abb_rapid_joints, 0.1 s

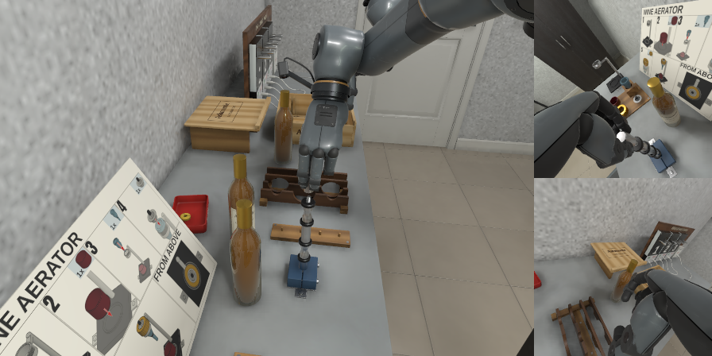R joints 76 124 -95 133 -127 57 -68, 411 -425 265, 23 12 -96, 44 -90 -1, 23, tips 17 19 108, 26 74 109, 6 44 75, -13 40 66. L joints 113 5 -105 79 108 -89 166, 502 -118 255, 1 -10 -99, -20 -97 10, 11, tips 16 -32 123, 25 -60 125, 6 -60 124, -14 -43 56. Torso joints 787. Camera 586 443 616, -1 -84 -54, -100 1 1
T_ROB_R: MoveAbsJ [75.6,124.1,-94.6,133.3,-126.6,57.3,-67.7], vmax, fine, tool0;
T_ROB_R: g_MoveTo 23.4;
T_ROB_R: Set_thumb [17.3,18.7,107.7];
T_ROB_R: Set_index [26.4,73.6,109.3];
T_ROB_R: Set_middle [5.6,43.6,74.6];
T_ROB_R: Set_ring [-13.1,40.2,66.5];
T_ROB_L: MoveAbsJ [113.4,5.2,-104.6,79.3,108.3,-89.2,166.3], vmax, fine, tool0;
T_ROB_L: g_MoveTo 11.1;
T_ROB_L: Set_thumb [16.3,-32.5,123.0];
T_ROB_L: Set_index [24.7,-60.3,125.1];
T_ROB_L: Set_middle [5.6,-60.0,124.5];
T_ROB_L: Set_ring [-13.6,-43.0,55.9];
Set_torso [787.4];

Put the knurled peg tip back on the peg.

T_ROB_R: g_MoveTo 23.3;
T_ROB_R: Set_thumb [17.3,18.7,107.6];
T_ROB_R: Set_index [26.2,73.5,109.3];
T_ROB_R: Set_middle [5.6,43.7,74.7];
T_ROB_R: Set_ring [-13.3,40.0,66.0];
T_ROB_L: MoveAbsJ [113.1,4.5,-104.9,78.9,108.1,-89.3,166.5], vmax, fine, tool0;
T_ROB_L: g_MoveTo 0.0;
T_ROB_L: Set_thumb [18.5,-42.3,120.8];
T_ROB_L: Set_index [23.7,-51.3,122.2];
T_ROB_L: Set_middle [5.6,-58.0,123.8];
T_ROB_L: Set_ring [-13.5,-43.0,55.8];
